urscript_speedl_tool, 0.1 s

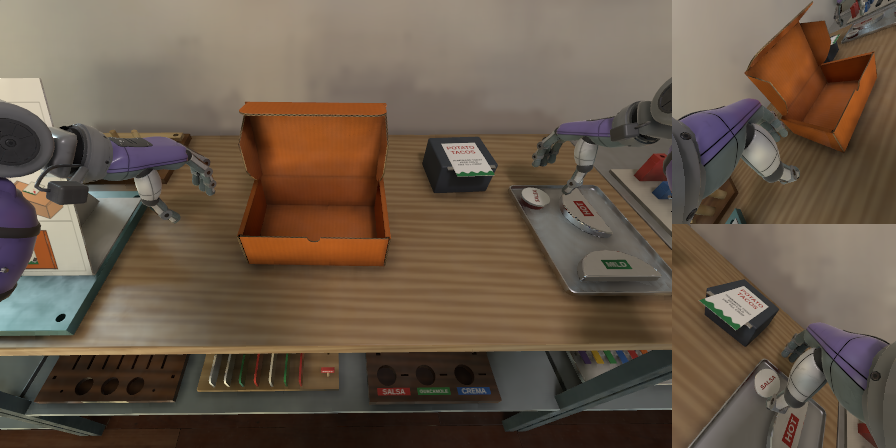R 421 373 468, 0 100 1, -19 0 98, 68, tips 15 5 124, 21 88 125, 4 88 126, -12 88 121. L -230 332 350, 8 99 12, -58 15 -80, 52, tips 15 -13 124, 21 -80 125, 4 -80 125, -13 -81 122. Base. Head 0 48. Camera 1301, 0 74 67, 100 0 0

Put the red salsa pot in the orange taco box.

speedl(in_tool([0.000, 0.012, 0.113, -0.01, 0.00, 0.09]), a=5) # right
rq_move(76) # right
set_thumb([0.000, 0.000, 0.000]) # right
set_index([0.000, 0.000, 0.000]) # right
set_middle([0.000, 0.000, 0.000]) # right
set_ring([0.000, 0.000, 0.000]) # right
speedl(in_tool([0.000, 0.000, 0.000, 0.00, 0.00, 0.00]), a=5) # left
rq_move(116) # left
set_thumb([0.000, 0.000, 0.000]) # left
set_index([0.000, 0.000, 0.000]) # left
set_middle([0.000, 0.000, 0.000]) # left
set_ring([0.000, 0.000, 0.000]) # left
set_base([0.000, 0.000, 0.00])
set_head([0.00, 0.00])
